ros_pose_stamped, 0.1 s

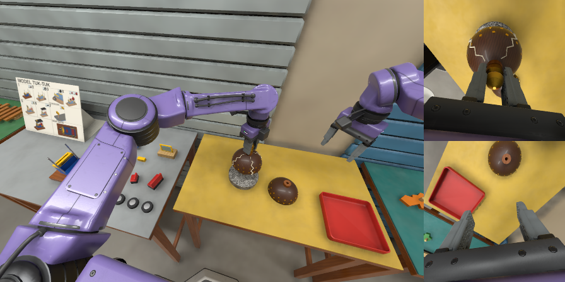R 559 -264 1085, 0 0 -100, 64 77 0, 70. L 562 -5 1006, 0 -1 -100, 84 -54 0, 27. Base. Head 16 46. Camera 127 21 1466, 67 19 -72, 27 -96 0
right_pose: {position: {x: 0.5588, y: -0.2643, z: 1.0852}, orientation: {x: 0.342, y: 0.940, z: 0.000, w: 0.000}}
right_gripper: {position: 0.0705}
left_pose: {position: {x: 0.5617, y: -0.0049, z: 1.0063}, orientation: {x: 0.879, y: 0.477, z: -0.002, w: 0.002}}
left_gripper: {position: 0.0271}
base: {forward: 0.0000, left: 0.0000, turn_left: 0.000}
head: {pan: 0.278, tilt: 0.800}

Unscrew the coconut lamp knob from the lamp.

right_pose: {position: {x: 0.5592, y: -0.2637, z: 1.0848}, orientation: {x: 0.342, y: 0.940, z: -0.001, w: 0.000}}
left_pose: {position: {x: 0.5615, y: -0.0037, z: 1.0061}, orientation: {x: 0.690, y: 0.724, z: 0.000, w: -0.002}}
left_gripper: {position: 0.0169}
